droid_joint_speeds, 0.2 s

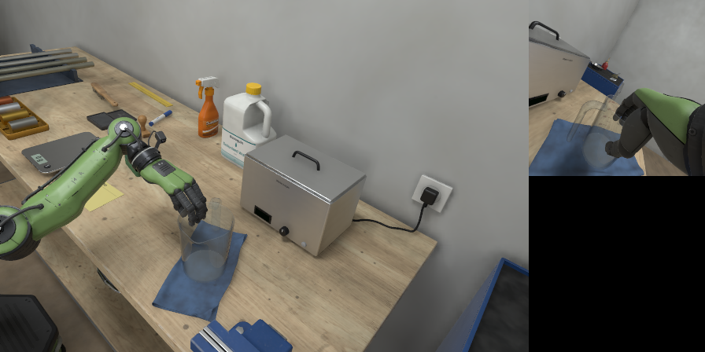R joints 22 59 99 -103 71, 468 -616 123, 11 -38 -92, 8 -92 39, 42, tips 15 18 124, 21 75 126, 4 75 125, -12 76 122. Torso joints 654. Camera 70 -1100 663, 66 49 -56, 65 -75 11

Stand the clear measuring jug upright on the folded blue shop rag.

[0.12, 0.02, 0.04, -0.08, -0.10, 0.57, 0.000, 0.000, 0.000, 0.000, 0.000, 0.000, 0.000, 0.000, 0.000, 0.000, 0.000, 0.000, 0.000]
